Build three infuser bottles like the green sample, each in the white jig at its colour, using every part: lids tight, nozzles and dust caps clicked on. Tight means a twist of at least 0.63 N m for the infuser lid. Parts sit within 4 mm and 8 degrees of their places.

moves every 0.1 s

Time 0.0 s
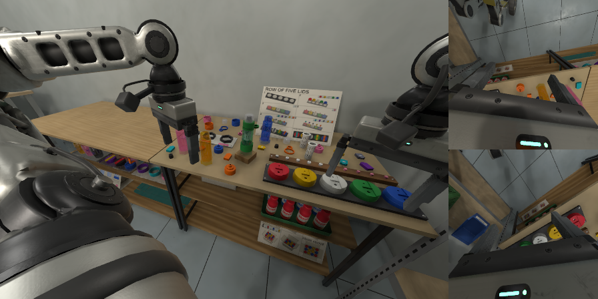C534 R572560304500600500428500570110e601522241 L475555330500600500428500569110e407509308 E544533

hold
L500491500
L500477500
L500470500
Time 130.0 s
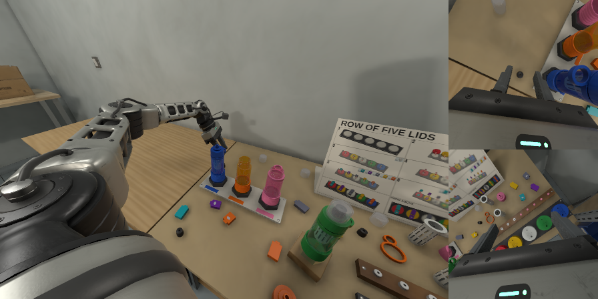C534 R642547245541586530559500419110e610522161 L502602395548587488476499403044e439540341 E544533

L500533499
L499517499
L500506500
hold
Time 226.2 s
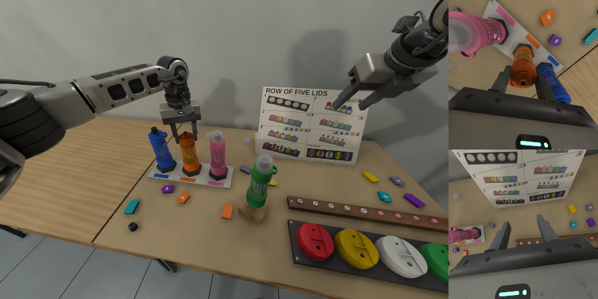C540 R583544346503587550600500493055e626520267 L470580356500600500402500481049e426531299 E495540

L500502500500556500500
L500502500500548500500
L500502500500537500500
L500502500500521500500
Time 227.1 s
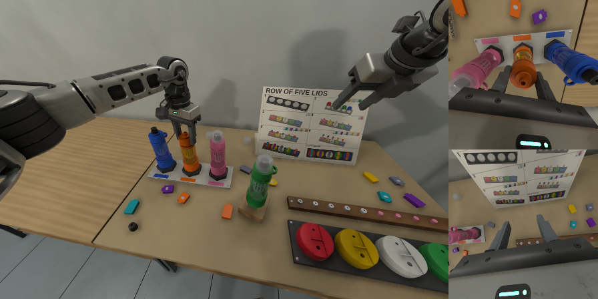C540 R583544346503587550600500493055e626520267 L470580356500600500411500546049e426531299 E495540

hold
hold
hold
L500499500500493500500
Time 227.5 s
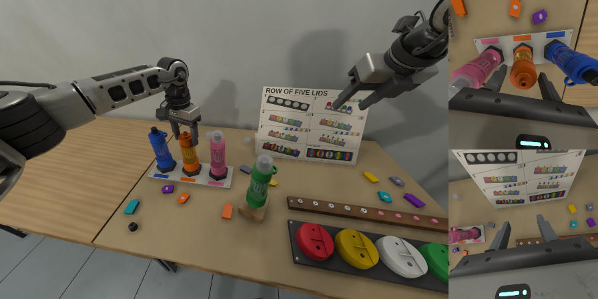C540 R583544346503587550600500493055e626520267 L470581356500600500411500545065e426531299 E495540

L500500500500479500500
L501500500500465500500
L501500500500454500500
L500500500500447500500
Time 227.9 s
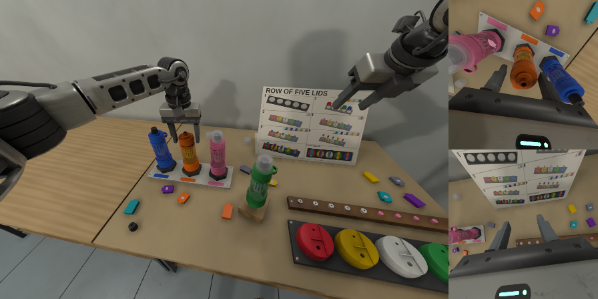C540 R583544346503587550600500493055e626520267 L470581356500600500401500489065e426531299 E495540

L500500500500445500500
L500500501500445500500
L500500501500444500500
L500500500500444500500
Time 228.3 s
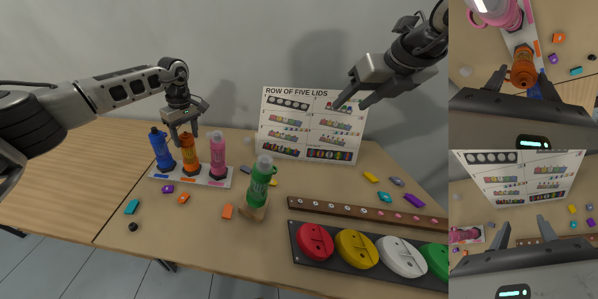C540 R583544346503587550600500493055e626520267 L470581356500600500442500418065e426531299 E495540

L501500500500445500500e500496499
Re500498499 L500500500500445500500
L500499500500445500500
L500500500500445500500
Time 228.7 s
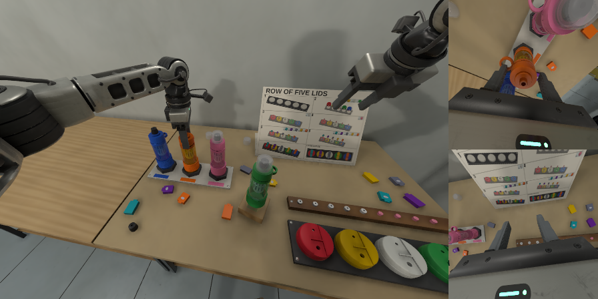C540 R583544346503587550600500493055e626519266 L470581356500600500522500402065e426530299 E495540

L500501500500445500500
R500500500 L500500500500445500500
L500500500500445500500
L500500500500444500500
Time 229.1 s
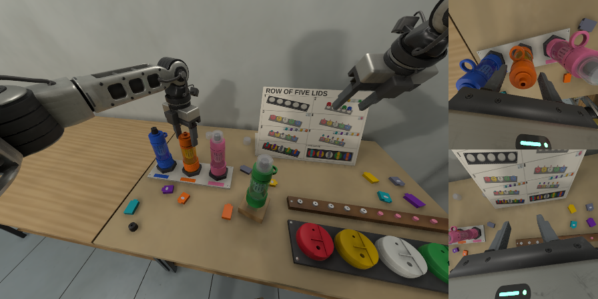C540 R583544346503587550600500493055e626519266 L470581356500600500587500451065e426529299 E495540

L500500500500444500500
L500500500500445500500
L500500500500445500500
L500500500500445500500
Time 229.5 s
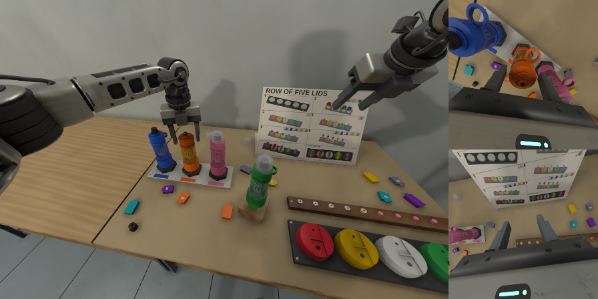C540 R583544346503587550600500493055e626519266 L470581356500600500595500532065e426529299 E495540

L499500500500445500500
L499500500500450500500
L500500500500458500500
L500500500500472500500
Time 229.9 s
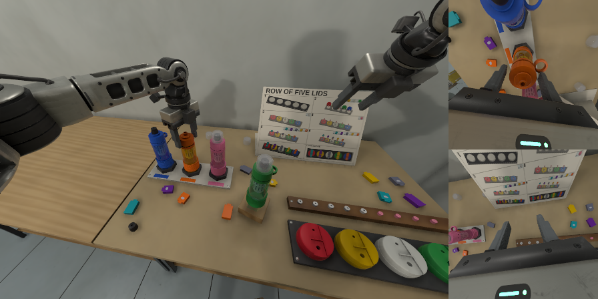C540 R583544346503587550600500493055e626519266 L470581356500600500552500585065e426529299 E495540

L500500500500488500500
L500500500500497500460
L500500500500500500460
L500500500500501501460
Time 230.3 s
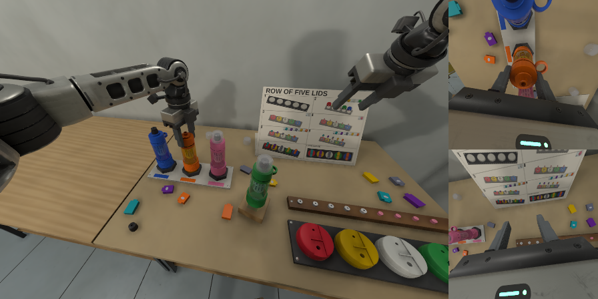C540 R583544346503587550600500493055e626519266 L470581356500600500547499588049e426529299 E495540

L500500500500500500490
L499500500500507500490
L499500500500520500490
L500500500500534500500
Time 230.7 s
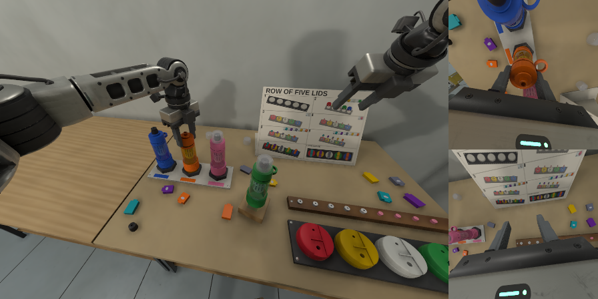C540 R583544346503587550600500493055e626519266 L470581356500600500564500577049e426529299 E495540

L500500500500545501500
L500500501500551501500
L500500501500553500500
L500500501501553500500
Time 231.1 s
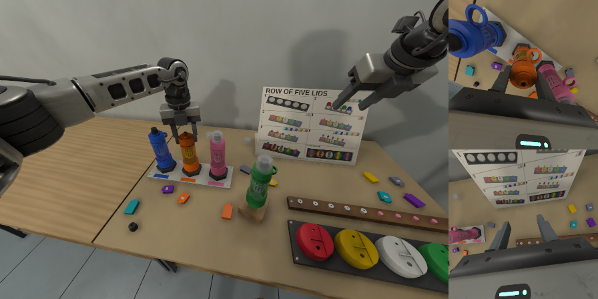C540 R583544346503587550600500493055e626519266 L470581356500600499599500511049e426530299 E495540

L500500500501553500500
L500500500501553500500
L501500501501553500500
L501500501501553500500
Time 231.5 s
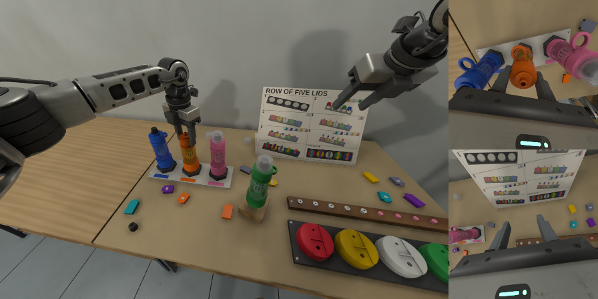C540 R583544346503587550600500493055e626519266 L470581356500600499577499436049e426530299 E495540

L501500501501553500500
L501500501501553499500
L501500501501553499500
L501500501501553499500
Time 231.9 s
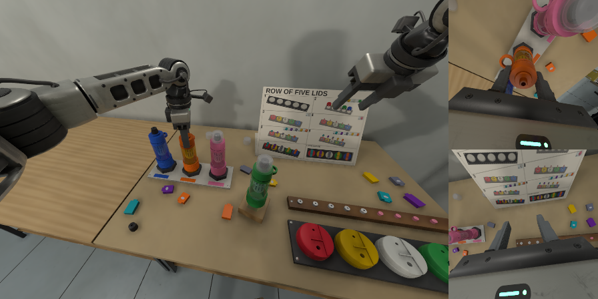C540 R583544346503587550600500493055e626519266 L470582356499600499507499400049e427530300 E495540

L501500501501553499500
L501500500501553499500
L501500500501553498500
L501500501501553498500
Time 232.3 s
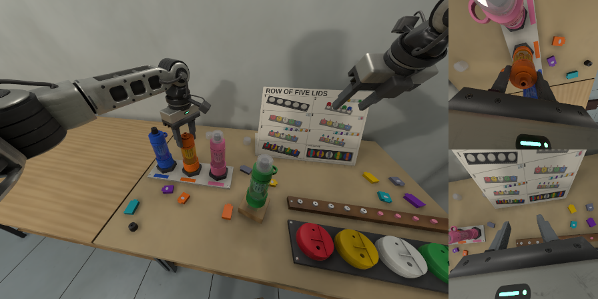C540 R583544346503587550600500493055e626519266 L470582356499600499434499425049e426531299 E495540

L501499501500553499500
L502499500500549499500
L502499500500540499500
L501499500500527498500
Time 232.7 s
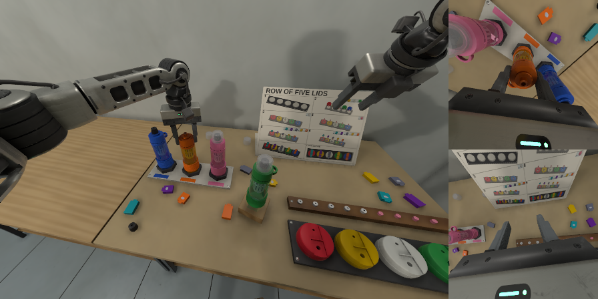C540 R583544346503587550600500493055e626519266 L470582356499600500402499480049e427531299 E495540

L501499500500513498500
hold
hold
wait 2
L502500500500504499519
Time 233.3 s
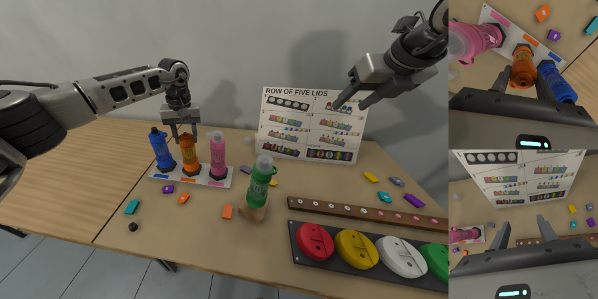C540 R583544346503587550600500493055e626519266 L470582356499600500401499484049e426531299 E495540

hold
hold
L499500500
hold
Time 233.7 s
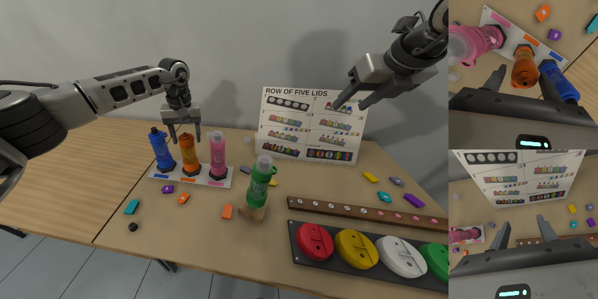C540 R583544346503587550600500493055e626519266 L470581356500600500401500487068e426531299 E495540

hold
hold
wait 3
L499486499
L499474494500498500500
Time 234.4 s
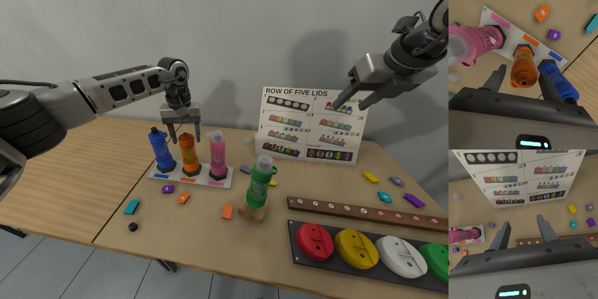C540 R583544346503587550600500493055e626519266 L470579356500600499401500487068e426530299 E495540

L497484475498491499500
L493504454495484499476
L491516445494481499500
L490520445494480498500
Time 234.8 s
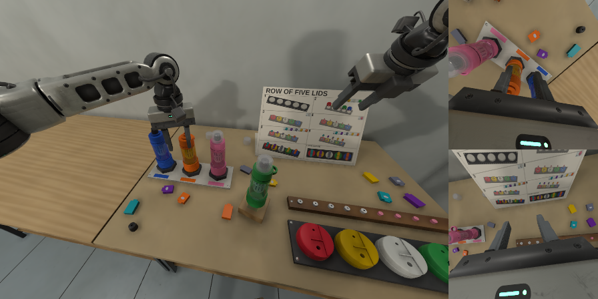C540 R583544346503587550600500493055e626519266 L468578340502600495405500468044e414530294 E495540

L485522447494480497500
L479523449494479497500e459512471
L472523453494479497500e458510465
L466522458494479496500
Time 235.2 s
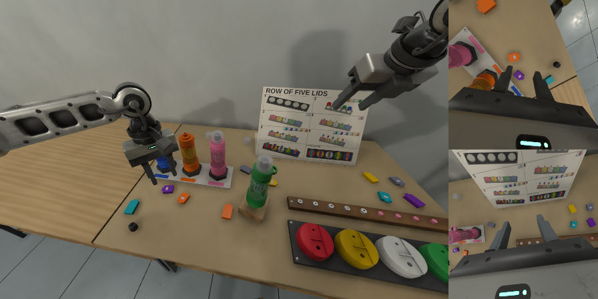C540 R583544346503587550600500493055e626519266 L459588318509599489420500440044e396536282 E495540

L461522464494480496500
L459524469495481496500
L462530473496483496500
L468534478497486496500
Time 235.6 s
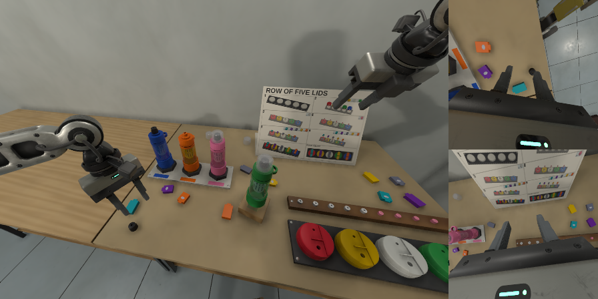C540 R583544346503587550600500493055e626519266 L442598304519597486440500420044e381540260 E495540

L479533486498491498500
L490528494499496500500
L497516498
L499505500500500500500
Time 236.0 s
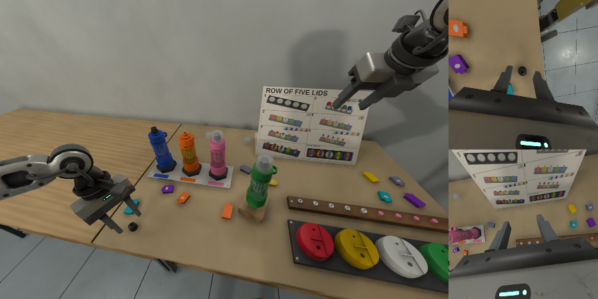C540 R583544346503587550600500493055e626519266 L436610299522597486447500415044e378543253 E495540

L500500500
hold
hold
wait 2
L500508500
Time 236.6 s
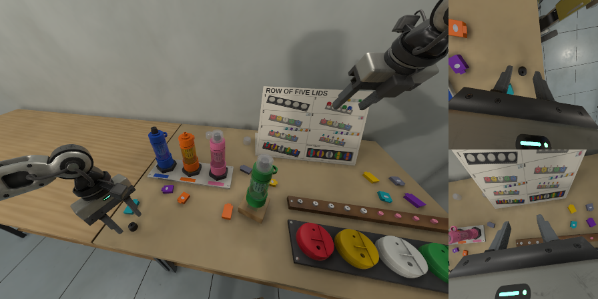C540 R583544346503587550600500493055e626519266 L436610300522597486447500415044e378543253 E495540

L499517500
L499520500
L499517500
L500510500
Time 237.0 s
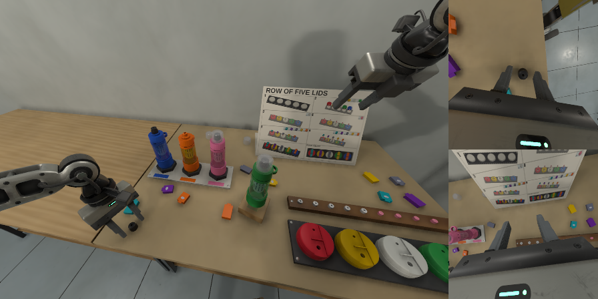C540 R583544346503587550600500493055e626519266 L436617300522597486447500415044e379546254 E495540

L500503500
hold
L500499500500500500460
L500500500500500500460
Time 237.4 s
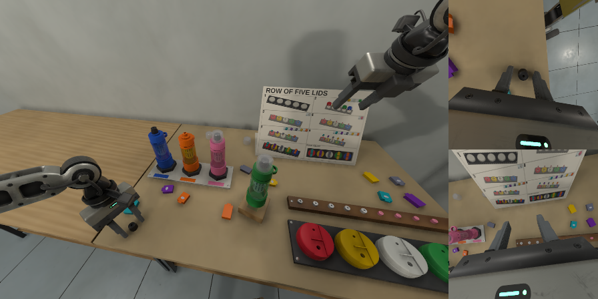C540 R583544346503587550600500493055e626519266 L436618299522597486447500415026e379546254 E495540

L500500500500500500474
hold
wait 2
L501485502500497500500e499492500
L504469507500493500500
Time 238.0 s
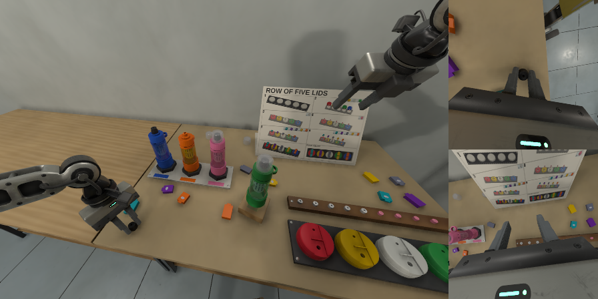C540 R583544346503587550600500493055e626519266 L436616300522597486449500414021e379545254 E495540

L513462520500479500500
L522462533500464500500
L525463540500457500500
L526465541500455500500
